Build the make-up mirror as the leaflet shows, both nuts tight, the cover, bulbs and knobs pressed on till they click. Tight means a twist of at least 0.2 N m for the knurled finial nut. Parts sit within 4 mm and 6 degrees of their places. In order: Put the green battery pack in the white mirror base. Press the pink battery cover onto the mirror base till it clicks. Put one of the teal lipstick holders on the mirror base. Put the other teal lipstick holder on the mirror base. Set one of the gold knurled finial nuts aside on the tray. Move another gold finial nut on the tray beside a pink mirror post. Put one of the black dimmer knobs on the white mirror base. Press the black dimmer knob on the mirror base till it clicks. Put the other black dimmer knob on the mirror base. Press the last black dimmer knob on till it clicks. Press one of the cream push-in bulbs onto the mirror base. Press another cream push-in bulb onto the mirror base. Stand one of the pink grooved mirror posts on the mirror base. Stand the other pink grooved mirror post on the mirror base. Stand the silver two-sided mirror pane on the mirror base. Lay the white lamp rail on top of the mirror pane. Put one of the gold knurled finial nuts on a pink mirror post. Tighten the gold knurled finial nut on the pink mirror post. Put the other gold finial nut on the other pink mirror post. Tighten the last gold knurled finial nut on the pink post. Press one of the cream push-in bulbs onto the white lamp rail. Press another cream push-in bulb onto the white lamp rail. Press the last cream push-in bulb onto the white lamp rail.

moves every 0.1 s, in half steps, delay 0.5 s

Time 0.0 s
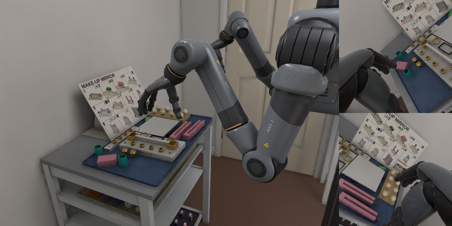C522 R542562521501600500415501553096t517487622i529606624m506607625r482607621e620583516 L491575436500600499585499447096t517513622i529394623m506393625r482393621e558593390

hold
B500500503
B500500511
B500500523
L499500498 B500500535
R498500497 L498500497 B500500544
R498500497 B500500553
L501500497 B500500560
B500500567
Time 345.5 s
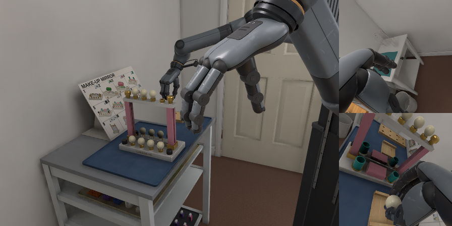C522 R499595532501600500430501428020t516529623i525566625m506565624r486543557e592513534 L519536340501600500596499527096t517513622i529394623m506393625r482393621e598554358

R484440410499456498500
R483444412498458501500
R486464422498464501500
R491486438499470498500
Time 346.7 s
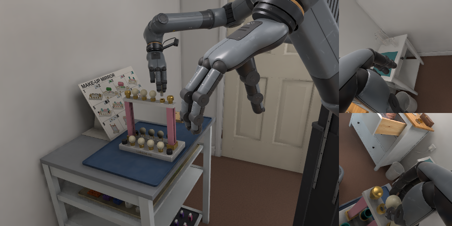C522 R490569483501600500506500400020t516529623i525566625m506565624r486543557e567507535 L519536339501600500596499527096t517513622i529394623m506393625r482393621e598554358

R501514497501500495500
R501518497
R500516500
R500510500
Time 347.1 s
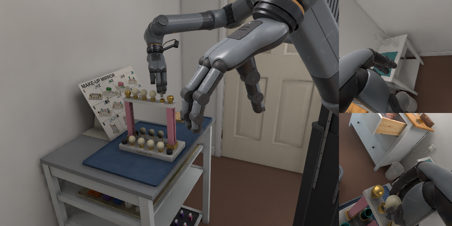C522 R490570483501600500506500400020t516529623i525566625m506565624r486543557e567508535 L519536340501600500596499527096t517513622i529394623m506393625r482393621e598554358

hold
hold
hold
R500508500
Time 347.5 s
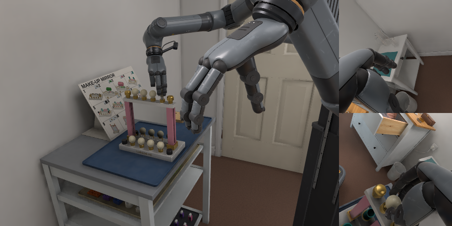C522 R490573483503600501506500400020t516529623i525566625m506565624r486543557e566509534 L519536340501600500596499527096t517513622i529394623m506393625r482393621e598554358

R500516500
R500518500
R501524502t505532487m500484493
R501524502t505533486i498481493m500483492
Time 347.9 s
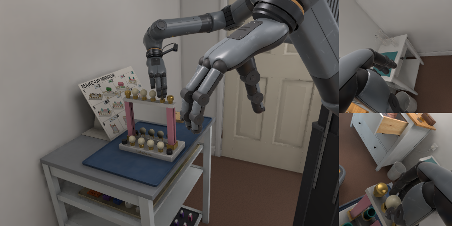C522 R490574483503600501506500400020t516529623i525566625m506565624r486543557e566510534 L519536340501600500596499527096t517513622i529394623m506393625r482393621e598554358

R499522503501500497500t505536484
R499514503i498480493
R501506502t505538483m500482492
R500498500t505538482i498479492
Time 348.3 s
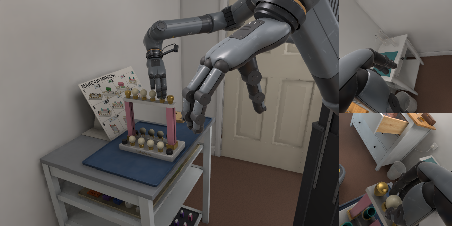C522 R490575483502600501506501400020t516529623i525566625m506565624r486543557e565510533 L520536339501600500596500527096t517513622i529394623m506393625r482393621e598554358

R500492500
Rt505537483i498480493
R500494500t505536484m500482492
Rt505535485i498481493m500483492
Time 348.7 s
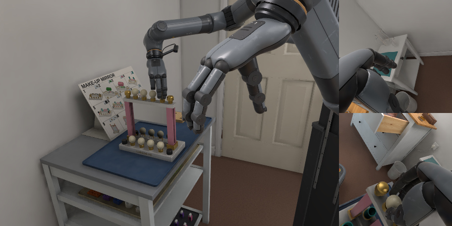C522 R490575483503600501506501400020t516529623i525566624m506564624r486543557e565510533 L520536339501600500596499527096t517513622i529394623m506393625r482393621e598554358

Rt505533485i499482493
Rt505532487i499483494m500484493
Rt504524491i499487496m500488495
Rt501509498i500496499m500496499
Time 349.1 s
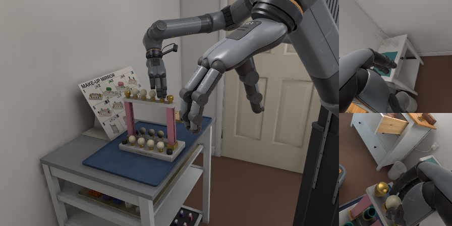C522 R490575483504600501506501400019t516529623i525566625m506565624r486543557e566510534 L519536340501600500596499527096t517513622i529394623m506393625r482393621e598554358

R500498500t500499500i500501500m500501500
Ri500501500m500501500
R500500500t500499500i500501500m500502500
Rt500498500i500502500m500502500
R500500500t500494500i501505500m500505500r500499501
R500488500t500492500i501508500m500506500r500499505e499486505
R501472502t500497500i500502500m500502500r500497507
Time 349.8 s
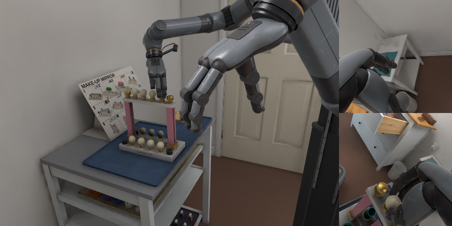C522 R490575483503600501506501400022t516528623i525567625m506566625r486543557e565510534 L519536340501600500596499527096t517513622i529394623m506393625r482393621e598554358

R506452510t500495500i500505500m500505500r500498507
R515440521t501491501i501509500m500510500r500499505
R528450551t501488501i501511500m500513500
R542468580t500491500
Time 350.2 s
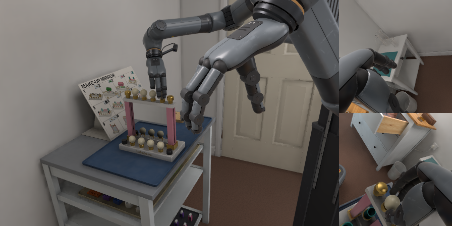C522 R490574483503600501506501400028t516525623i526570625m506569625r486543557e565510534 L519536340501600500596499527096t517513622i529394623m506393625r482393621e598554358

R549482594r500500501
R549490594
R544492583
R535494567
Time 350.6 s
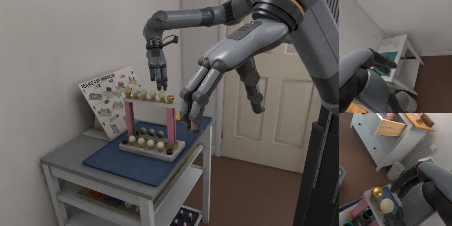C522 R492563487503600501506501400047t517515624i527580625m506579625r487540565e570503537 L519536339501600500596499527096t517513622i529394623m506393625r482393621e598554358

R524496549
R516498530
R506500515
R503500505
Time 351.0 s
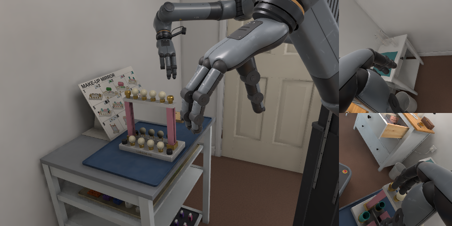C522 R501559504503600500506500400060t517509624i527585625m506585625r487540567e581501539 L519536340501600500596499527096t517513622i529394623m506393625r482393621e598554358

R501500502
hold
hold
hold
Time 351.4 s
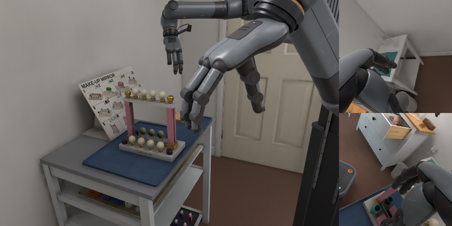C522 R507558516503600500506500400060t517509624i527585625m506585625r487540567e587501539 L519536340501600500596499527096t517513622i529394623m506393625r482393621e598554358

hold
hold
hold
hold
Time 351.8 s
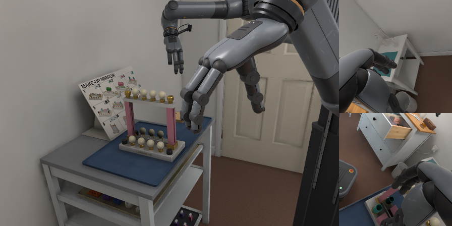C522 R507558516503600501506501400060t517509624i527585625m506585625r487540567e587501539 L519536340501600500596499527096t517513622i529394623m506393625r482393621e598554358

hold
hold
hold
hold
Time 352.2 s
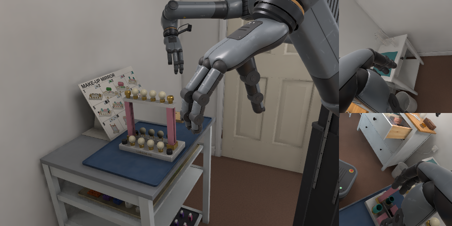C522 R507558516503600501506501400060t517509624i527585625m506585625r487540567e587501539 L519536340501600500596499527096t517513622i529394623m506393625r482393621e598554358

done
